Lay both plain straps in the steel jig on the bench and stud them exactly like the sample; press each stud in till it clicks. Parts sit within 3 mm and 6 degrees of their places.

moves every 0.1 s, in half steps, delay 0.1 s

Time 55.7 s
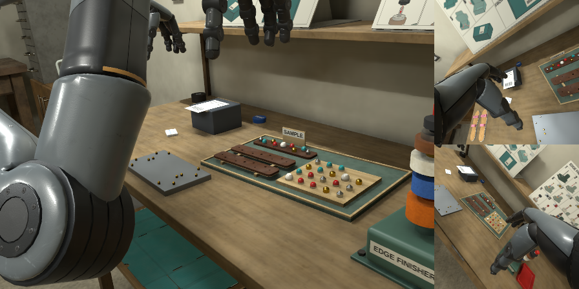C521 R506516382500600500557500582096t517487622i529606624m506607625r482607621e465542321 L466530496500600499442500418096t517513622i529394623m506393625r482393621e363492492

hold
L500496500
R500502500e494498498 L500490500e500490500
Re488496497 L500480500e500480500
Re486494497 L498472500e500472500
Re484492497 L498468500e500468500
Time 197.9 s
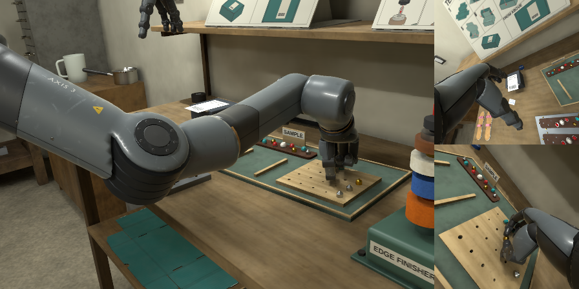C521 R554594441500600500550500587002t517532607i525557609m506544575r487540567e474547363 L466518496500600500442500418096t517513622i529394623m506393625r482393621e363480492

Rt501505498i500496497
Ri500496498m500500497r500500497
Rt501506498i500495498m500500497r500500497
Rt501505499i500496499m500500497r500500497
Rt500502499i500497499m500500497r500500497
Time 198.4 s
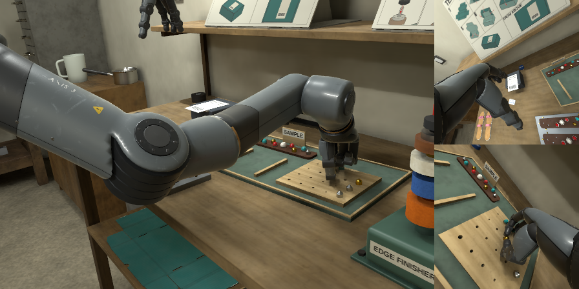C521 R554594441500600500550500587000t517533607i525556609m506544570r487540561e474547363 L466518496500600500442500418096t517513622i529394623m506393625r482393621e363480492

Rt500502500i500498499m500500497
R500500500r500501499
R500498500
R500492500
R498484500
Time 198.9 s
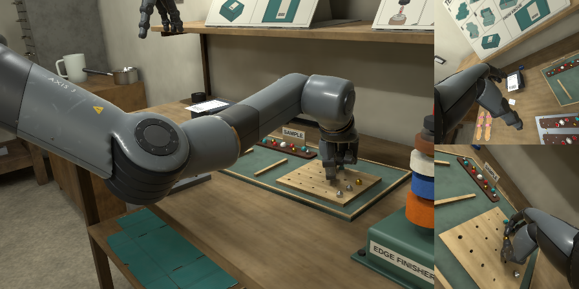C521 R554594441500600500550500587000t517533607i525556609m506544567r487541560e474547363 L466518496500600500442500418096t517513622i529394623m506393625r482393621e363480492

R496474502
R488468505
R456470521500504500500
R427480534500506500500
R413492539500508500500t501503499i500496499
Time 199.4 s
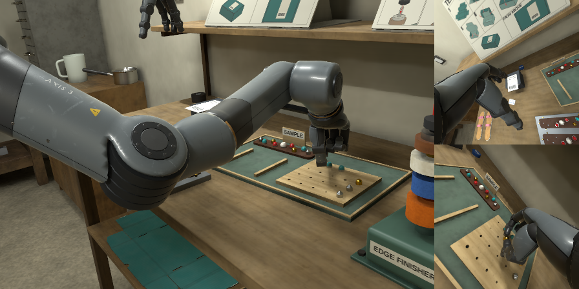C521 R545587446501600500552499586000t517533607i525556609m506544567r487541560e473548359 L466518496500600499442500418096t517513622i529394623m506393625r482393621e363480492

R411498541502510500500t501504499
R408500543502512500500t501504498i500495498m500501499r500501499
R411500541500512500500t501505498m500501498r500501498
R411502541500512500500i500494497m500501498
R411500541502512500500t501506497i500494496m500500498r500501498
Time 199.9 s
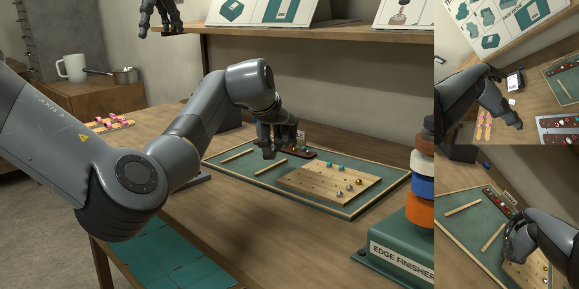C521 R523586456502600501560498580000t517534607i525556610m506545566r487542558e467555358 L466518496500600499442500418096t517513622i529394623m506393625r482393621e363480492

R411500541502512500500
R411500541500510500500m500500499
R410500543500510500500
R412500543500512498500
R413500541500512498500e477518532
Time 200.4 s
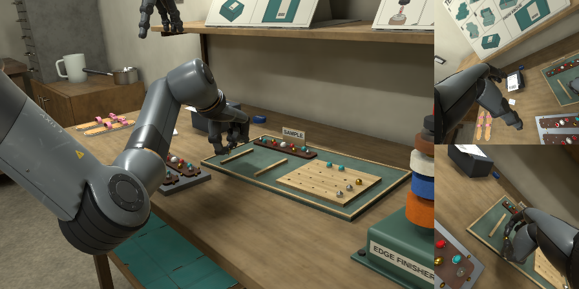C521 R497587468503600502570497571000t517534607i525556609m506545564r486543557e457564365 L466518496500600500442500418096t517513622i529394623m506393625r482393621e363480492

R411498541502512500500e477516536
R411498541502512500500e473518542
R411500539500510500500e470518546
R415504539500510500500e470514546
R425508536500512498500
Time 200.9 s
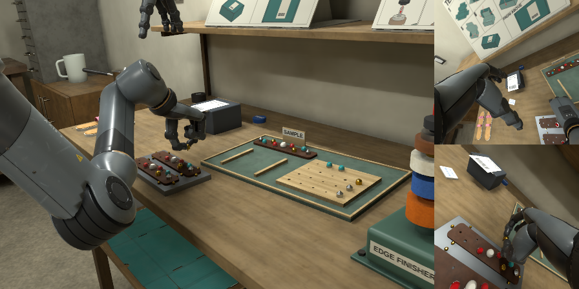C521 R472587479503600503577496563000t517534607i525556609m506545564r486543557e450569376 L466518496500600500442500418096t517513622i529394623m506393625r482393621e363480492

R448514524500510498500
R471522512500506500500
R488516505
Rt501504498i500495497
Rt501502499i500497498m500500501r500499501
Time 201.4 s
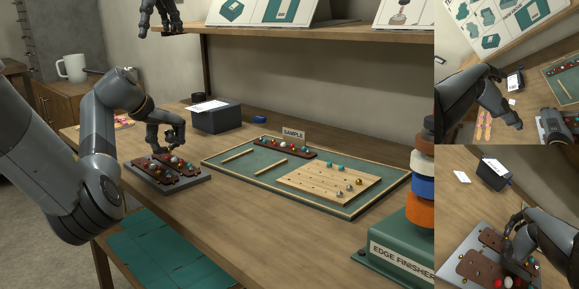C521 R465590483504600503581495559000t517534607i525556609m506545564r486543557e446570380 L466518496500600500442500418096t517513622i529394623m506393625r482393621e363480492

Rm500500502r500499502
Rt501503499i500496498
R498504500500502500500t501504499
R498510502t501505498i500495497m500500499r500500499
R498514502
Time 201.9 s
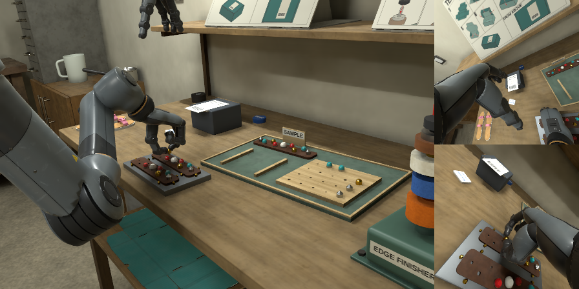C521 R464591483504600503581495558000t517533607i525556609m506545566r487542558e446570380 L466518496500600500442500418096t517513622i529394623m506393625r482393621e363480492

R498514500
Rm500500499r500501499
R500502500
hold
hold
R500506500
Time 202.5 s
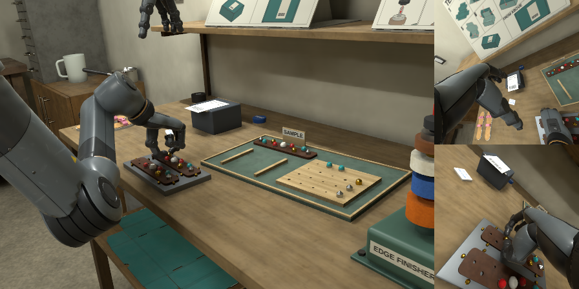C521 R464593483504600503581495558000t517533607i525556609m506545564r486543557e445571380 L466518496500600500442500418096t517513622i529394623m506393625r482393621e363480492

R500512500
Rt501506498i499494497
Rt501507498
Rt501508498i499493497
Rt502509497i500492496
Rt501507498i499493497
R500504500t501502499i500498499
R500500500t500499500i500501500
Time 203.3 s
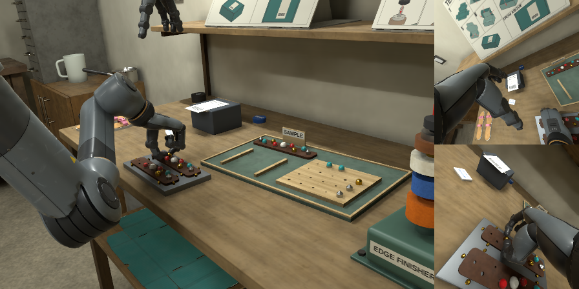C521 R464593483505600503581495558001t517533607i525556609m506545564r486543557e445571380 L466518496500600500442500418096t517513622i529394623m506393625r482393621e363480492

R500498500t500498500
R500496500t500497500i500502500
R500490500t500497500i500503500
R500482500t500497500i501506500m500500502r500499502
R508474497500496500500t500499500m500500506r500499505
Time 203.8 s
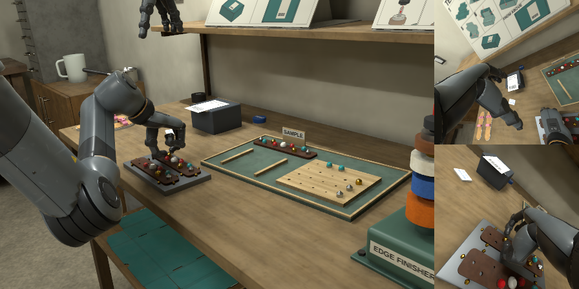C521 R464592483504600503581495558005t517530607i525559609m506545564r486543557e445571380 L466518496500600500442500418096t517513622i529394623m506393625r482393621e363480492

R521470490500494500500r500499505
R550476474500492500500m500500506r500499505
R580488458498490502500m500499505r500499505e538486453
R594496449498488502500m500499504r500499504
R596498447500488500500
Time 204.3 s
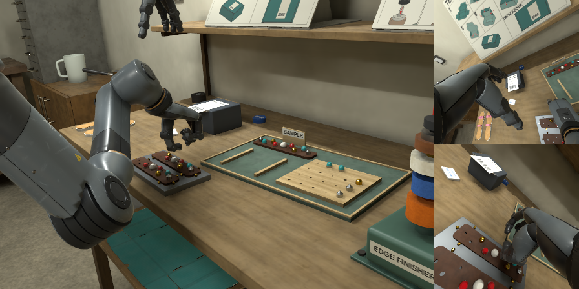C521 R480586475503600502576496565007t517529607i525563609m506544574r487541566e453567372 L466518496500600499442500418096t517513622i529394623m506393625r482393621e363480492

R596500447500488500500m500500501
R596500449500490502500
R596498449500490502500
R596500447498490500500
R596500449498490500500
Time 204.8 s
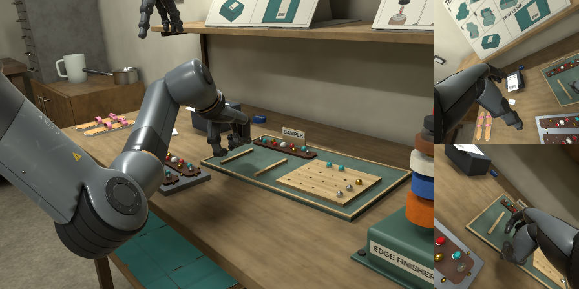C521 R506586461502600502568497573007t517529607i525563609m506544574r487541566e460562359 L466518496500600499442500418096t517513622i529394623m506393625r482393621e363480492

R596500449500488500500
R596500447500488500500
R596500447500490500500
R596498449500490500500
R596498449498490500500
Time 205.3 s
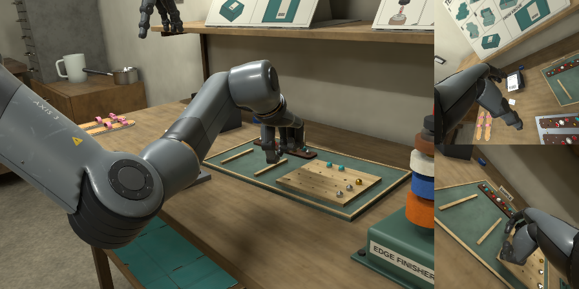C521 R533586447501600501560498580007t517529607i525563609m506544574r487541566e468553354 L466518496500600500442500418096t517513622i529394623m506393625r482393621e363480492

R596500447498490500500
R596500447500490500500
R594500449500488500500
R590502451498490500500
R567512463498492500500
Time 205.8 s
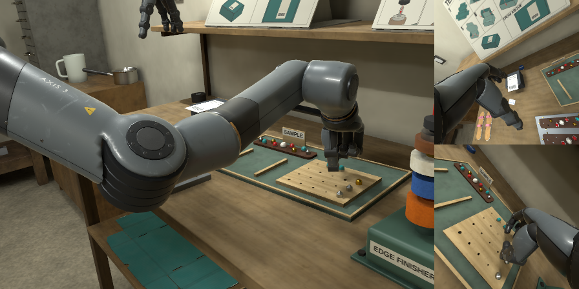C521 R557587434500600501552499586007t517529607i525563609m506544574r487541566e474545357 L466518496500600500442500418096t517513622i529394623m506393625r482393621e363480492

R538520479500492500500
R515514491
hold
hold
hold
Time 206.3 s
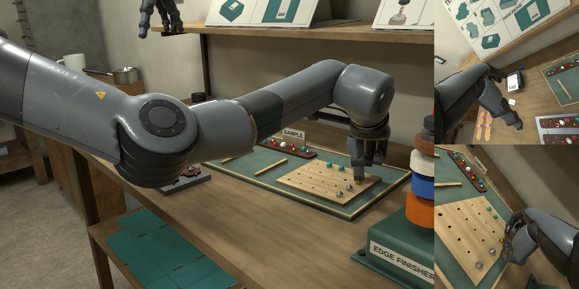C521 R564589430500600501548500588007t517529607i525563609m506544574r487541566e478541363 L466518496500600500442500418096t517513622i529394623m506393625r482393621e363480492

R500516500
R500530500t501502500i500497500
R500526500t500505500i499495500
R500512500
Ri500495500
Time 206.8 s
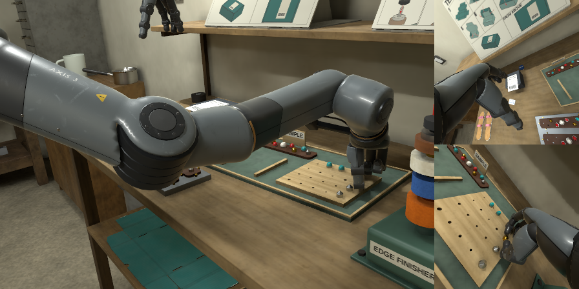C521 R564594430500600501548500588003t517532607i525559609m506544574r487541566e477542364 L466518496500600499442500418096t517513622i529394623m506393625r482393621e363480492

Rt500502500i499495500
Rt501498500i500499499
Rt501501499i500498498m500500499r500500499
Rt501504498i500497497m500500497r500500497
R498500500t501505498i500496498
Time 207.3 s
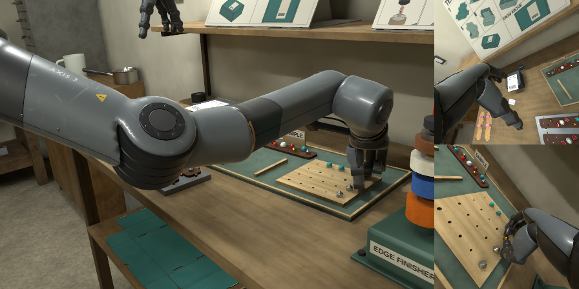C521 R564594430500600501548500588000t517533607i525556608m506544573r487541565e477542364 L466518496500600499442500418096t517513622i529394623m506393625r482393621e363480492

Rt501506498i500495498m500500497r500500497
Ri500494498m500500497r500500497
Rm500500497
Rm500500497r500500497
Rm500500497
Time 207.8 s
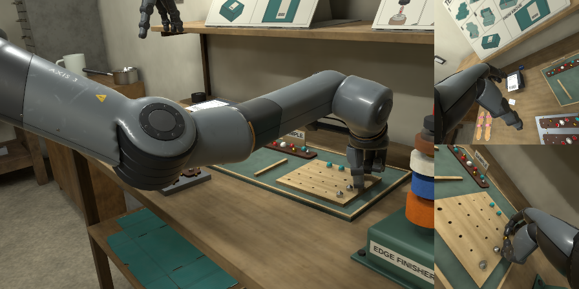C521 R564594430500600501548499588000t517534607i525556609m506544568r487541560e477542364 L466518496500600500442500418096t517513622i529394623m506393625r482393621e363480492

R500498500m500500497r500501497
R500492500
R498484500m500500497r500501498
R496474502
R486466505
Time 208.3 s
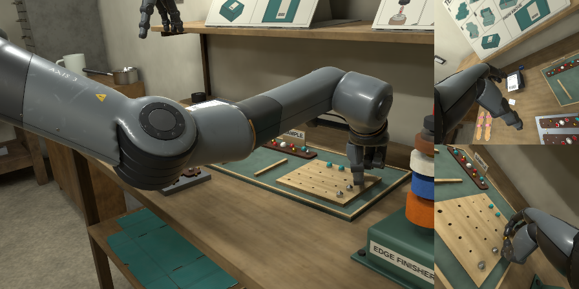C521 R564591430500600500548500588000t517534607i525556609m506544564r487542557e477542363 L466518496500600499442500418096t517513622i529394623m506393625r482393621e363480492

R457470517500502500500
R425478530500506500500
R405490537500508500500
R399496540500510500500
R396500542502512500500
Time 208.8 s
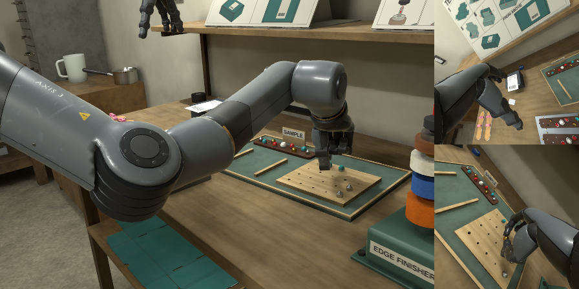C521 R547586437501600500552499585000t517534607i525556609m506544563r487542557e473546354 L466518496500600499442500418096t517513622i529394623m506393625r482393621e363480492

R396502542502510500500
R398502542500510500500
R398500542500510500500
R396500542502512500500
R397500540502512500500
